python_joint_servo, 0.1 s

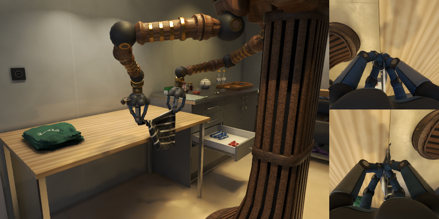R joints 34 71 -103 103 63 -75 -62, 646 -35 936, 12 10 -99, -71 70 -1, 1, tips 0 -11 174, 11 0 174, 2 10 174, -10 -2 173. L joints 57 87 -118 107 -104 55 100, 646 298 936, 12 -10 -99, 70 71 1, 0, tips 0 6 182, 13 -3 175, 5 -12 183, -9 -3 181. Torso joints 469. Base. Camera -445 1186 1319, 68 -70 -22, -72 -70 0
right.servo_j([0.595, 1.231, -1.801, 1.797, 1.096, -1.301, -1.079])
right.gripper.move(0.001)
right.move_thumb(0.000, -0.011, 0.174)
right.move_index(0.011, 0.000, 0.174)
right.move_middle(0.002, 0.010, 0.174)
right.move_ring(-0.010, -0.002, 0.173)
left.servo_j([0.992, 1.525, -2.063, 1.860, -1.816, 0.964, 1.739])
left.gripper.move(0.000)
left.move_thumb(0.000, 0.006, 0.182)
left.move_index(0.013, -0.003, 0.175)
left.move_middle(0.005, -0.012, 0.183)
left.move_ring(-0.009, -0.003, 0.181)
torso.move(0.469)
base.move(0.000, 0.000, 0.000)

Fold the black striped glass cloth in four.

right.servo_j([0.552, 1.215, -1.792, 1.662, 1.156, -1.274, -1.171])
right.gripper.move(0.000)
right.move_thumb(0.000, 0.011, 0.158)
right.move_index(-0.021, 0.000, 0.148)
right.move_middle(0.000, -0.024, 0.146)
right.move_ring(0.022, 0.000, 0.147)
left.servo_j([0.926, 1.488, -2.065, 1.728, -1.742, 0.978, 1.646])
left.move_thumb(0.000, -0.033, 0.154)
left.move_index(-0.023, 0.000, 0.146)
left.move_middle(0.000, 0.043, 0.137)
left.move_ring(0.039, 0.000, 0.137)
torso.move(0.471)
